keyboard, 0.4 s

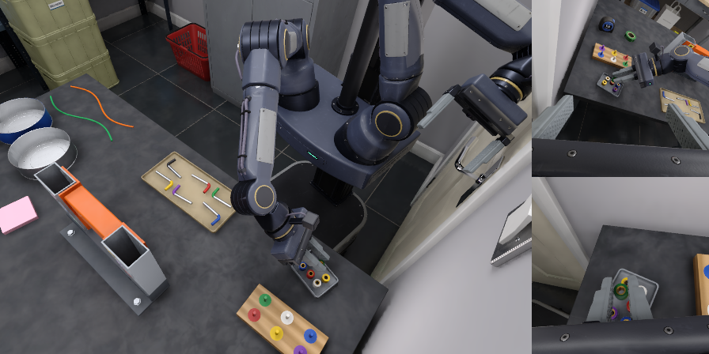R 158 652 260, 69 67 -29, -39 1 -92, 17. L 364 413 396, -65 57 -50, -75 -37 55, 110. Camera 1523, 5 80 60, 100 -6 0

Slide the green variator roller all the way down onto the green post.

R> a45 r13 s27 e17 x17
